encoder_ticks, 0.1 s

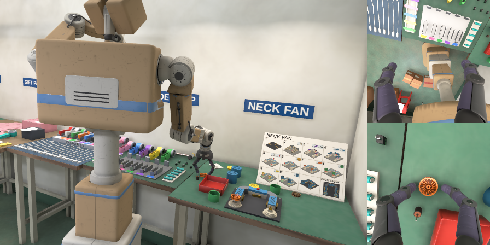R joints 22 -2 21 64 19 -71 57, 449 -384 24, 21 -2 -98, -10 -100 0, 50, tips 0 -34 146, 0 33 147. L joints 132 6 -112 85 -77 42 -104, 392 117 458, 0 0 -100, 0 -100 0, 126, tips 0 75 146, 0 -74 147. Torso joints 661. Base. Camera -917 -425 558, 98 13 -18, 14 -99 7
2301,2028,2283,2773,2268,1240,2695,50,0,-34,146,0,33,147,3545,2111,773,3018,1172,2530,870,126,0,75,146,0,-74,147,661,0,0,2048

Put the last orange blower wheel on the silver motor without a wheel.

2306,2027,2295,2746,2259,1264,2696,51,0,-34,146,0,33,147,3545,2111,773,3017,1172,2530,869,126,0,75,146,0,-74,147,661,0,0,2048
